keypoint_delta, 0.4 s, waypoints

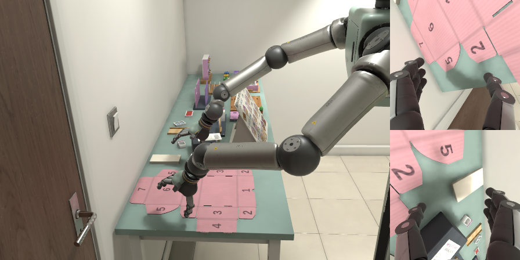R -70 732 1491, -53 82 20, -77 -57 27, 119, tips 0 -69 145, 23 67 147, 0 68 147, -23 68 147. L -105 731 1086, -40 82 41, 57 57 -58, 118, tips 0 69 145, 23 -67 147, 0 -67 147, -23 -67 147. Base. Camera 814, -2 40 92, 100 5 0

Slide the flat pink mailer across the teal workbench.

R508533488497498499503504496t500500500i500500500m500500500r500499500 L512534509503503497498497503t500500500i500500500m500500500r500500500 B500500500
